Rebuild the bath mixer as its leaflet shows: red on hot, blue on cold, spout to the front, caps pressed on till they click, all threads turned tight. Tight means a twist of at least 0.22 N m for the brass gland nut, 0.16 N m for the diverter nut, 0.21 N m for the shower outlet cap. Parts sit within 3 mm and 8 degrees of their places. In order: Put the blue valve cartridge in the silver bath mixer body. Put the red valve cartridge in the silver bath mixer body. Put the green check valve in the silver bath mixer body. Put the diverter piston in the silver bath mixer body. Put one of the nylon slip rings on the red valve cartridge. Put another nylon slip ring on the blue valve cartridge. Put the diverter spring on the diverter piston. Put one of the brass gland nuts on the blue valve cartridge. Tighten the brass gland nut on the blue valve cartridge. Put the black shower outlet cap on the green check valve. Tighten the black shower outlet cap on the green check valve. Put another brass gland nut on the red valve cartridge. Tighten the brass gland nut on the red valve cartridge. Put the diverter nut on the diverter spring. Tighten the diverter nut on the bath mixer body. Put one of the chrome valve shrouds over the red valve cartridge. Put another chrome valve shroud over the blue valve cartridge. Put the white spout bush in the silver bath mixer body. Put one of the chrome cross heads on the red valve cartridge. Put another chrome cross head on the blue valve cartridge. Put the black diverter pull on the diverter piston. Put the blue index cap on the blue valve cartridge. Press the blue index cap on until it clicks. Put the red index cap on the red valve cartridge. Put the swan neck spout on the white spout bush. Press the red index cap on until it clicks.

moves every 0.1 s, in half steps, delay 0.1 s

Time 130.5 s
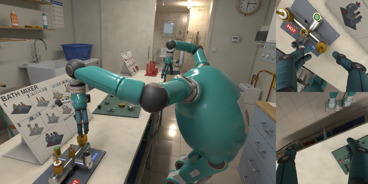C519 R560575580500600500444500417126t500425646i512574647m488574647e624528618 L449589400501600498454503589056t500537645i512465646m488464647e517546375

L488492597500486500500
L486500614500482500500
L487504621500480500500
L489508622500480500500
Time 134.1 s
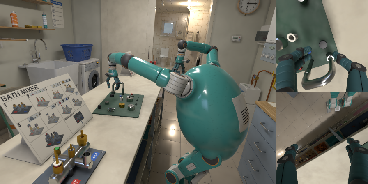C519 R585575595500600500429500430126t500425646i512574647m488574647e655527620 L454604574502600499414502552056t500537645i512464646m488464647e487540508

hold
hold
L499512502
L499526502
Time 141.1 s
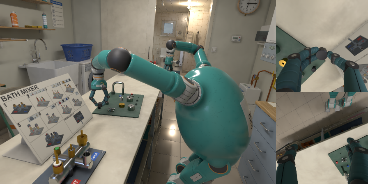C519 R559575572500600500444500417126t500425646i512574647m488574647e623527610 L451597474501600501417502445021t500521645i512483646m488482646e487525409

L521482394498440499500e546536402
L506480396498440499500e548538412
L492482394498438499500
L472480397498438499500
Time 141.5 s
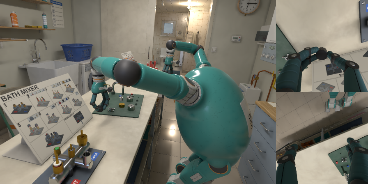C519 R559575572500600500444500417126t500425646i512574647m488574647e623528610 L456593451501600502449502414021t500521645i512483646m488482646e497532387

L459482402500440500500
L449482404500442500500
L445482404498442499500
L444480406497442501500
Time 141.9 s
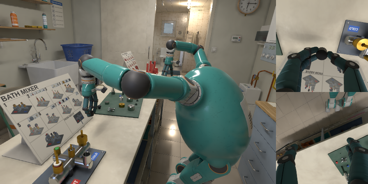C519 R559575572500600500444500417126t500425646i512574647m488574647e623527610 L448589430500600503492503400021t500521645i512483646m488482646e504538378

L445482404499442502500
L448486406499442502500
L452494403499442502500
L457506401499442502500
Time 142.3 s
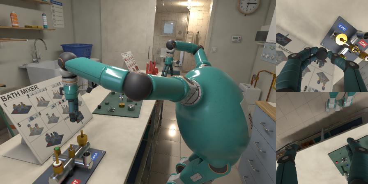C519 R559575572500600500444500417126t500425646i512574647m488574647e623527610 L436586409499600503535503406021t500521645i512483646m488482646e505539377

L466520401499442502500
L477530406497446501500
L485536417497454501500
L492530440499468502500
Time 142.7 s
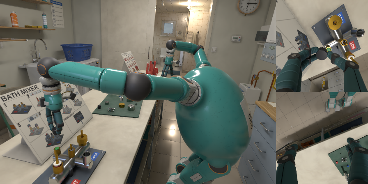C519 R559575572500600500444500417126t500425646i512574647m488574647e623527610 L429589388498600502571503429021t500521645i512483646m488482646e504539377

L498520463499480502500
L499510484
hold
hold
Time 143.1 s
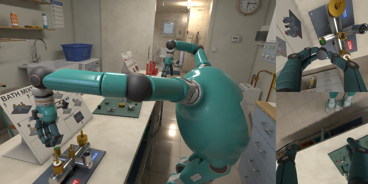C519 R559575572500600500444500417126t500425646i512574647m488574647e623527610 L427594379497600501582503443021t500521645i512483646m488482646e504540377

hold
hold
hold
L502498501
hold
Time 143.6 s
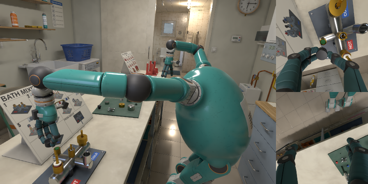C519 R559575572500600500444500417126t500425646i512574647m488574647e623527610 L427594379497600501582503442021t500521645i512483646m488482646e504540377

hold
hold
L505506507
L511512514
L515522519502500501500
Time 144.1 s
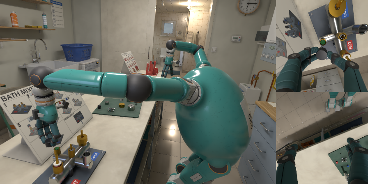C519 R559575572500600500444500417126t500425646i512574647m488574647e623527610 L428594379497600501582503442021t500521645i512483646m488482646e505540376

L517530520
L511530514
L505526504
L500520500
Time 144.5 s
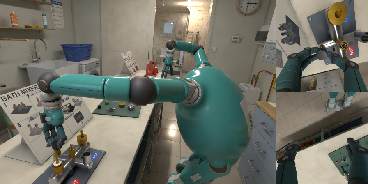C519 R559575572500600500444500417126t500425646i512574647m488574647e623527610 L431600383496600502581504442021t500521645i512483646m488482646e508541374

L498516499
hold
L500504500
hold
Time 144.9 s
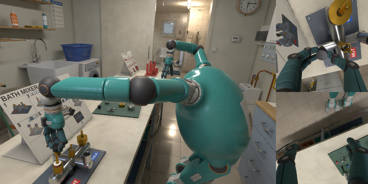C519 R560575572500600500444500417126t500425646i512574647m488574647e623527610 L431603383496600502582504442021t500521645i512484646m488482646e508541374

hold
L500504500500532500500
L499504497500566500500
L499504497500592500500
L499504497500606500500
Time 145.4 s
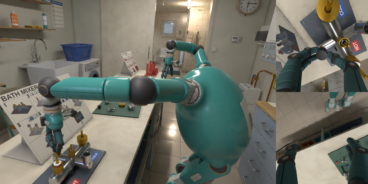C519 R560575572500600500444500417126t500425646i512574647m488574647e623527610 L431603383497600503560504420021t500521645i512484646m488482646e508541374

L499504497502612501500
L496502498502614501500
L496502498500614500500
L496502498500614500500
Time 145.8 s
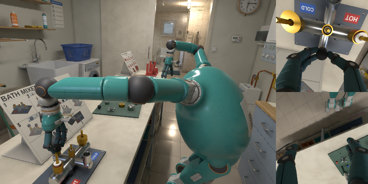C519 R560575572500600500444500417126t500425646i512574647m488574647e623527610 L431603383500600505482505402021t500520644i512483646m488482646e506541375

L496502498500614500500
L496502498500614500500
L496502500500614500500
L496502500500614500500
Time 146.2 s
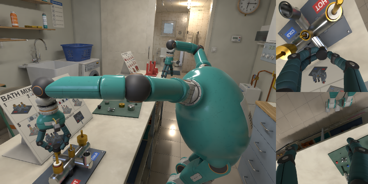C519 R560575572500600500444500417126t500425646i512574647m488574647e623527610 L431603383504600504415505448021t500520644i512483646m488482646e504541377

L497502501502614501500t500480492i500515495m500519492
L497502501502614501500
L497502501500614500500
L497502501499614502500
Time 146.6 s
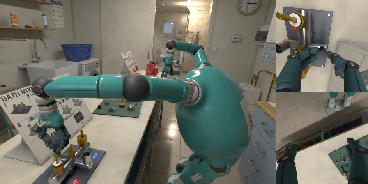C519 R559575572500600500444500417126t500425646i512574647m488574647e623527610 L430603383505600501404505528021t500520644i512483646m488482646e502541378

L496502503501614503500
L497502501502614501500
L499502502500612500500
L499502502500612500500
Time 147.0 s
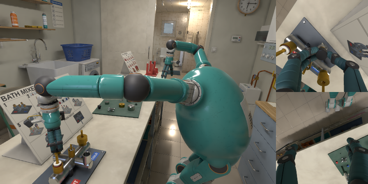C519 R560575572500600500444500417126t500425646i512574647m488574647e623527610 L430603383503600497457504590021t500520644i512484646m488482646e503540378

L499502502500614500500
L499502502502614501500
L499502502502612501500
L499502502502612501500e511504487
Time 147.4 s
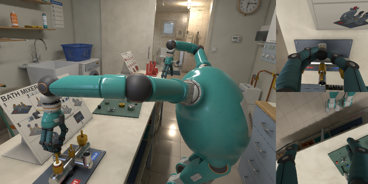C519 R560575572500600500444500417126t500425646i512574647m488574647e623527610 L430603383500600496538504592021t500521645i512484646m488482646e505540376

L502502501500614500500
L502502501500614500500
L500502500500606500500
L500502500500592500500
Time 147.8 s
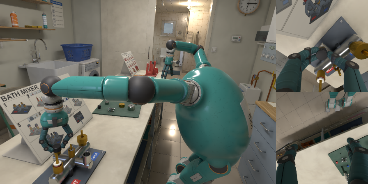C519 R559575572500600500444500417126t500425646i512574647m488574647e623528610 L431603383496600498594504535021t500521645i512484646m488482646e507541374

L500502500500558500500e501508494
hold
hold
hold
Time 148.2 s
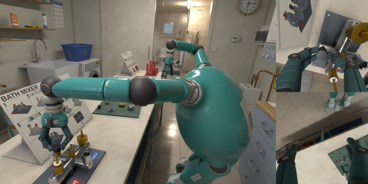C519 R559575572500600500444500417126t500425646i512574647m488574647e623527610 L431603383495600499600505501021t500521645i512484646m488482646e508542374

hold
Lt500484494i500511496m500514495
L500502500500494500500t500495499i500504499m500505499
L499502502500466500500t500501500i500499500m500499500
L497502501500434500500t500502500i500498500m500498500
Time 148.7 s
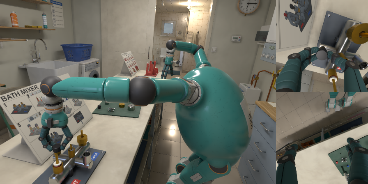C519 R559575572500600500444500417126t500425646i512574647m488574647e623527610 L431603383495600499600505505022t500522645i512483646m488481647e508542373

L497502501500406500500t500503500i500497500m500497500
L498500499500390500500i500497500
L497498501500386500500t500502500
L498500499500384500500t500501500i500496500m500497500
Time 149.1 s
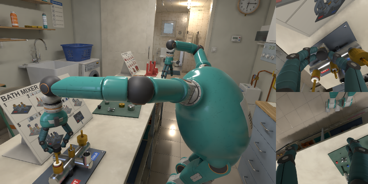C519 R559575572500600500444500417126t500425646i512574647m488574647e623527610 L430603383497600496572504569029t500525645i512480646m488478647e506541375

L498500499500384500500i500496500
L498500499500384500500
L498500499500384500500i500498500
L499500497498384499500
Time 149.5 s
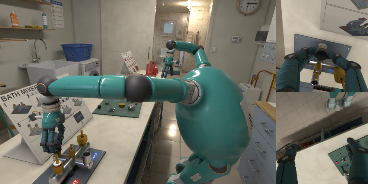C519 R559575572500600500444500417126t500425646i512574647m488574647e623527610 L430603383501600496495504600032t500526645i512476646m488476647e504541377

L499500497498384499500
L499500497500384500500
L501500498500384500500
L501500498500384500500
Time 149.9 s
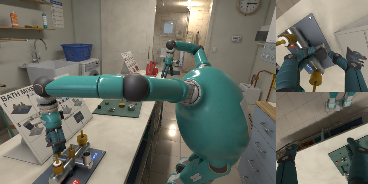C519 R559575572500600500444500417126t500425646i512574647m488574647e623527610 L430603383504600499421504561033t500526645i512476646m488476647e502541378

L501500498498384499500
L501500498498384499500
L503500499500386500500
L503500499500384500500
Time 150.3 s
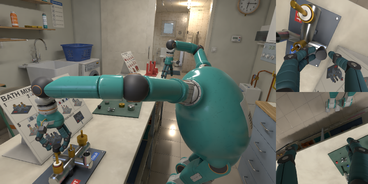C519 R559575572500600500444500417126t500425646i512574647m488574647e623527610 L430603383504600502402505480033t500526645i512476646m488476647e502541378

L503500499500384500500
L503500499498384499500
L502500501498384499500
L502500501500384500500
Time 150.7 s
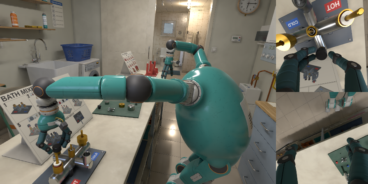C519 R559575572500600500444500417126t500425646i512574647m488574647e623527610 L431603383502600504451505413033t500526645i512476646m488476647e505541376

L502500501500384500500e513504486
L502500501500384500500
L500500504500380500500
L502500501498382499500
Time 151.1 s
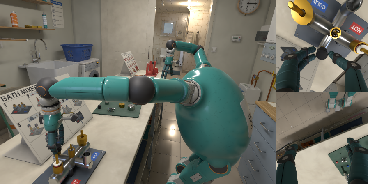C519 R559575572500600500444500417126t500425646i512574647m488574647e623528610 L431603383497600504534505406033t500526645i512476646m488476647e507541374

L501500503500392500500e504506493
L499500502500404500500
L498500504500440500500
hold
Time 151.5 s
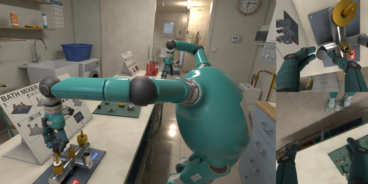C519 R559575572500600500444500417126t500425646i512574647m488574647e623527610 L431603383496600501589504454033t500526645i512476646m488476647e508542373

L500500500
L500500500500500500500
hold
L500500500
Lt500497500i500504500m500504500
Lt500496500m500505500
L500500500500502500500t500496500i500504500m500505500
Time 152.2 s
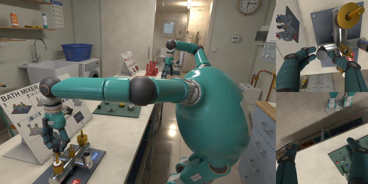C519 R559575572500600500444500417126t500425646i512574647m488574647e623527610 L431603383496600501590504457030t500524645i512477646m488477647e508541373

Lt500501500i500504500m500505500
L500500500500502500500i500504500m500501500
Li500504500
L500500500500508500500i500504500
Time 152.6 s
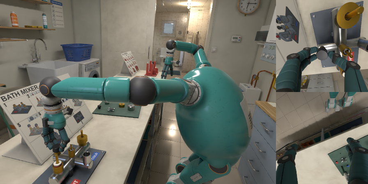C519 R559575572500600500444500417126t500425646i512574647m488574647e623527610 L431603383496600501590504456027t500525645i512482646m488480647e508541373

L501500498500532500500t500496499i500502499m500504499
L501500498500562500500t500489497i500507497m500509497
L501500498502590501500
L501500498502608501500t500490497i500510497m500510497
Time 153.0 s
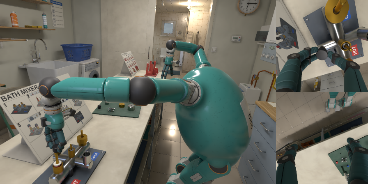C519 R559575572500600500444500417126t500425646i512574647m488574647e623527610 L431603383496600502571504430023t500522645i512483646m488482646e508541374

L499500497500614500500t500488495i500511496m500511496
L499500497500616500500t500486495i500513496m500513496
L499498497500616500500t500484494i500514495m500514495
L499498497500616500500t500482493i500516494m500516494
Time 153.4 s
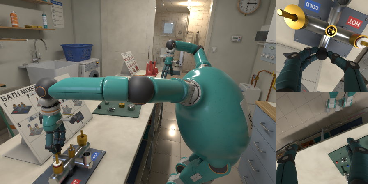C519 R559575572500600500444500417126t500425646i512574647m488574647e623527610 L431603383499600505495505400021t500521644i512483646m488482646e506541375

L496500498500616500500t500481492i500516493m500517493
L496500498500616500500
L496498498502618501500
L496498498502616501500
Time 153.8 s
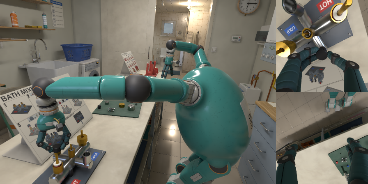C519 R559575572500600500444500417126t500425646i512574647m488574647e623527610 L431603383503600504421505439021t500521644i512483646m488482646e504541377

L496498500499616502500
L496498500499616502500
L496498500502618501500
L497498501502618501500
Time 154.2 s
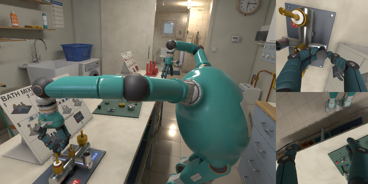C519 R559575572500600500444500417126t500425646i512574647m488574647e623527610 L430604383505600501402505521021t500520644i512483646m488482646e502541378

L497498501499616502500
L497498501499616502500
L497498501502616501500
L497498501502616501500
